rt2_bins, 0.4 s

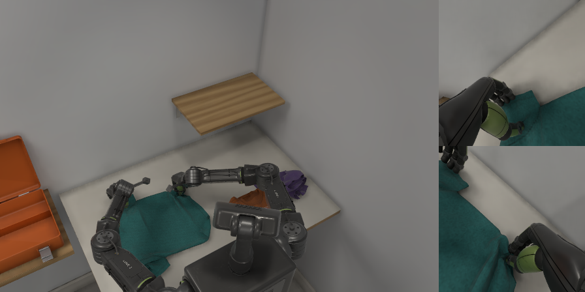R 619 -116 16, 0 0 -100, 100 2 0, 0, tips 13 42 124, 20 54 126, 4 53 126, -13 47 122, -27 49 109. L 698 114 20, 0 0 -100, -100 1 0, 46, tips 15 -16 125, 21 -77 125, 4 -78 125, -13 -78 122, -28 -80 109. Base. Camera -413 401 1429, 59 -41 -70, -54 -84 5

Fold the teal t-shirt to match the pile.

0 128 128 128 128 128 128 255 128 128 128 128 128 128 128 128 128 128 128 128 128 128 128 128 128 123 128 128 128 132 128 128 128 128 128 128 128 128 128 128 128 128 128 128 128 128 128 128
